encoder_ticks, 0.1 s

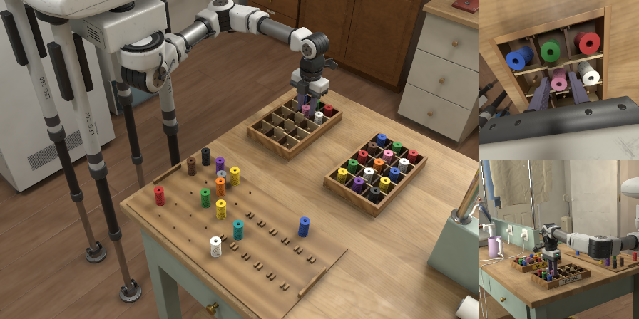R joints -103 94 85 105 84 94 87, 556 372 954, 0 0 -100, 100 0 0, 35. Torso joints 641. Base. Camera 1236 -663 1874, -50 53 -69, 73 69 1
881,3122,3016,3247,3007,3114,3033,35,641,0,0,2048

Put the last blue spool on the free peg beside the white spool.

881,3124,3013,3246,3004,3117,3033,35,641,0,0,2048
